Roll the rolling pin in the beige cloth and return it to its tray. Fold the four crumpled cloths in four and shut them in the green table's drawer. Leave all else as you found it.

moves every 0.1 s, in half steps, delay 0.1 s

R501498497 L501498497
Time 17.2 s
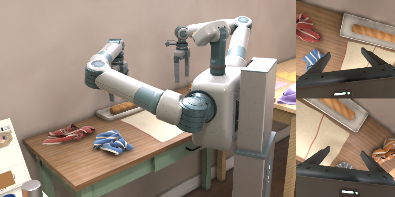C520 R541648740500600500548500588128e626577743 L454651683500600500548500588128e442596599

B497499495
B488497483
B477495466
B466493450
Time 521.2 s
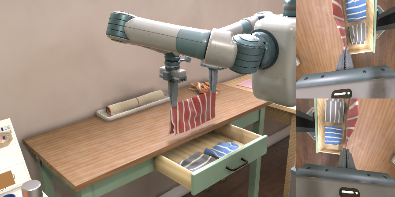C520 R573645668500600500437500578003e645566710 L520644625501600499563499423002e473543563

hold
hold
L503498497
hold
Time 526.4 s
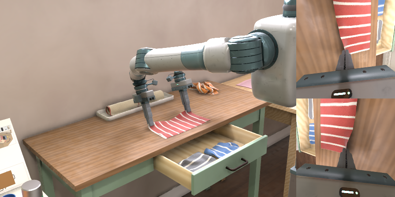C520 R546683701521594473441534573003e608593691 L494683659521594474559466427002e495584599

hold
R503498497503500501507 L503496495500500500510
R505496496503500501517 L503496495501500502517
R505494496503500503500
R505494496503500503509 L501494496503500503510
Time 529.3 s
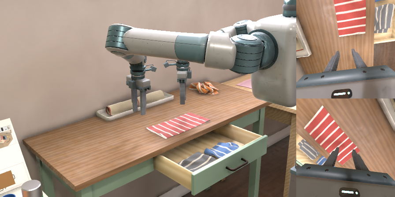C520 R537662683500600501521499598055e618575700 L480657641498600503563504422050e472554562

R488502462500542500500 L486484465506500506500
R488504462500542500500 L486482465506500506500
R488504462500542500500e479506486 L488484464506500506500
R488508462500544500504e476508485 L488486464506500504500
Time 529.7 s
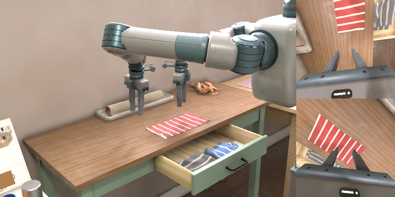C520 R534663677501600500544499590058e614576698 L477655636494600507563509423050e470551554

R488510462500544500500e474508483 L488488464506500504500
R488514462500544500500 L490488463506500504500
R488516464500542500500 L490490463506500506500
R490516463501540502500 L493492465506500506500
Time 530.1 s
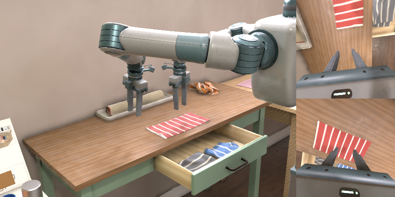C520 R532665671501600500564499577062e610577696 L475653630492599510562513423050e468550546

R493512473501530502500 L494494475506500504500
R498506486501516502503
L503496495
hold
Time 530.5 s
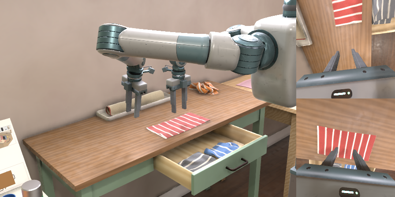C520 R530667667500600501577499563062e608580694 L473652625489599513562517423050e467550540

hold
R504498499
hold
hold
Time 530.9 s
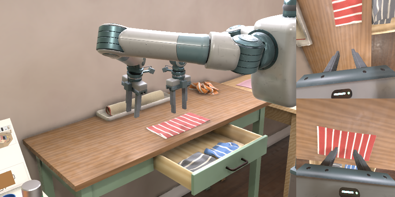C520 R530667667500600501577499563065e608580694 L473652625489598513562517423050e467550540

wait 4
R504498501 L503496501
hold
hold
hold
R503510501
R503524501
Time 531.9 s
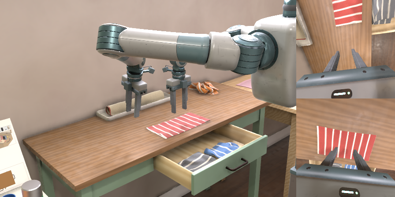C520 R530667667500600501577499563065e608580694 L473652625489599513562517423050e467550540

R500544500
R500558500498502501500
R501568502
R501568502
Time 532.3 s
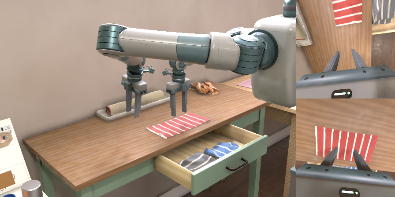C520 R530673667500600500578500563065e608584693 L473652625489598513562517423050e467550540

R501560502e491534484
R501546502
R500528500
hold
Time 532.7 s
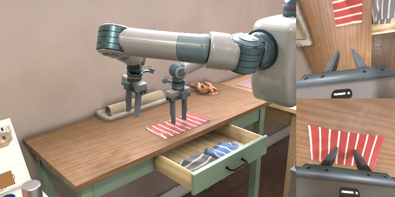C520 R529683667500600499578500563065e607590691 L473652626489598513562517423050e467550540

hold
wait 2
R504500499
R504502499
R504506499
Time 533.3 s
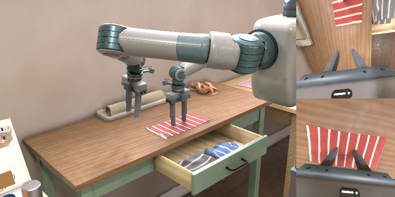C520 R529685667500600500578500563065e607591691 L473652625489599513562517423050e467550540

R502506499
R502508499
R502506499
R504508499500500500497
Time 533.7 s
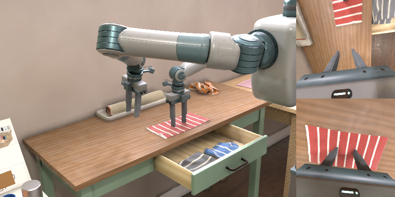C520 R529686667500600500578500563065e607591690 L473652625489599513562517423050e467550540

R504508499
R504508499500500500492
R504506499
hold
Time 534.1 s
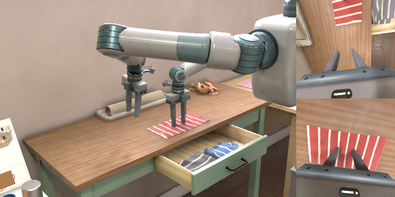C520 R529687667500600500578500563056e607592690 L473652625489598514562517423050e467550540

hold
R504504501500500500492
hold
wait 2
R504506499500500500491
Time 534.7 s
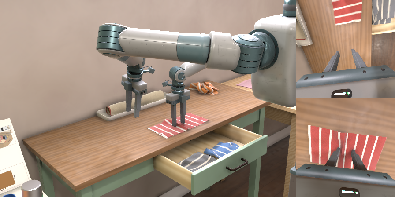C520 R529687667500600500578500563048e607592690 L473652625489598513562517423050e467550540

hold
hold
R504504499
R504504499500500500492
hold
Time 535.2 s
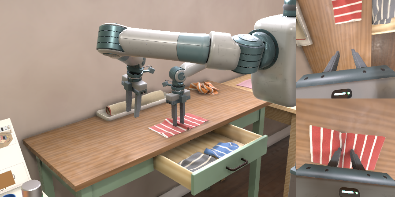C520 R529687667500600500578500563039e607592690 L473652625489598513562517423050e467550540

R504506501
hold
R504504499500500500492
hold
hold
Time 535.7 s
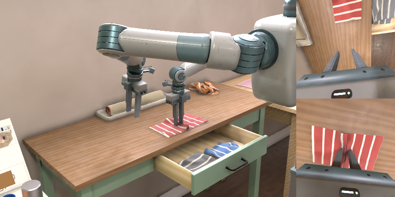C520 R529687667500600500578500563024e607592690 L473652625489598514562517423050e467550540

R504506501
R504506501498500501492
hold
R504504501
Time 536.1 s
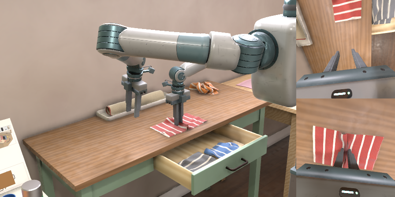C520 R529687667500600500578500563017e607592690 L473652625489598513562517423050e467550540

hold
R504506501500500500492
hold
hold
